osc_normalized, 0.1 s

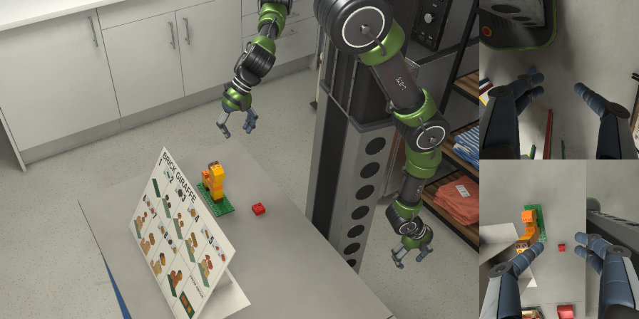R 193 -135 1031, 0 1 -100, -99 -15 0, 48, tips 0 -33 145, 12 32 147, -12 32 147. L -240 262 684, -2 0 -100, -99 13 2, 46, tips 0 32 145, 12 -31 147, -12 -31 147. Base. Camera 551 972 1985, -23 -70 -68, -95 33 -2

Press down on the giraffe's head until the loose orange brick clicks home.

[-0.028, -0.040, 0.025, 0.000, 0.000, 0.000, 0.27, 0.000, 0.000, 0.000, 0.000, 0.000, 0.000, 0.000, 0.000, 0.000, 0.000, 0.000, 0.000, 0.000, 0.000, 0.000, 0.27, 0.000, 0.000, 0.000, 0.000, 0.000, 0.000, 0.000, 0.000, 0.000, 0.000, 0.000, 0.000]
